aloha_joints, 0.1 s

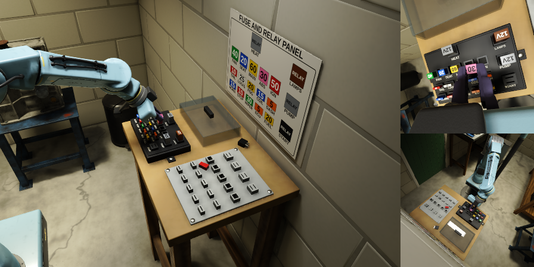R joints -20 21 7 97 -40 38 44, 611 205 956, 58 1 -82, -9 -99 -8, 14. Torso joints 353. Base. Camera 425 -567 1509, 31 71 -63, 92 -40 0
[-0.345, 0.366, 0.115, 1.694, -0.701, 0.663, 0.767, 0.19, 0.353, 0.000, 0.000, 0.000]

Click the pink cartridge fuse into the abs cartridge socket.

[-0.506, 0.372, -0.042, 1.780, -0.945, 0.479, 1.025, 0.00, 0.353, 0.000, 0.000, 0.000]
